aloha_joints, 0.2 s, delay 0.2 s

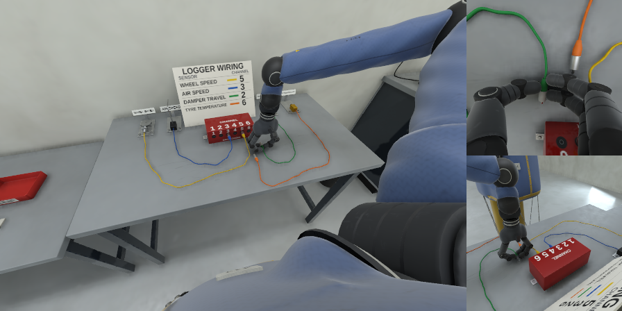R joints 118 59 -128 125 -72 4 70, 599 -379 859, -1 0 -100, 15 99 0, 7, tips 0 -16 158, 15 12 160, -15 14 160. Torso joints 620. Camera 128 -38 1434, 62 -25 -74, -38 -93 0
[2.064, 1.033, -2.230, 2.177, -1.251, 0.074, 1.228, 0.04, 0.000, -0.016, 0.158, 0.015, 0.012, 0.160, -0.015, 0.014, 0.160, 0.620]

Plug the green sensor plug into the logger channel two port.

[2.095, 0.907, -2.179, 2.181, -1.349, 0.131, 1.325, 0.00, 0.000, -0.010, 0.154, 0.015, 0.006, 0.157, -0.015, 0.007, 0.157, 0.622]
